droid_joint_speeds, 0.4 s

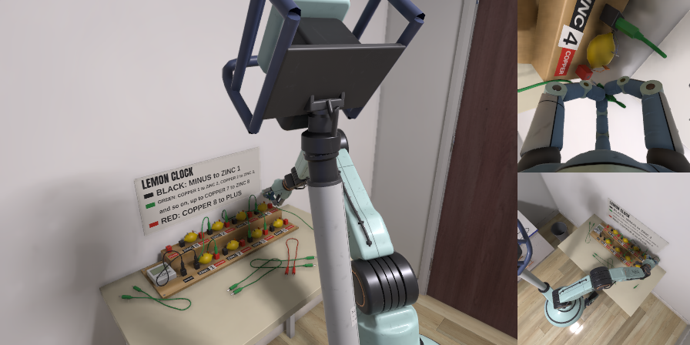R joints 31 35 85 87 28 -103, 658 -292 115, 78 0 -62, 62 1 78, 4, tips 0 -7 126, 11 3 133, -11 3 133. Torso joints 195. Base. Camera -300 563 697, 72 -60 -34, -65 -76 -4

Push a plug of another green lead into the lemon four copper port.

[0.01, 0.06, 0.09, 0.62, 0.07, -0.56, 1.00, 0.000, 0.000, 0.000, 0.000, 0.000, 0.000, 0.000, 0.000, 0.000, 0.000, 0.000, 0.000, 0.000]
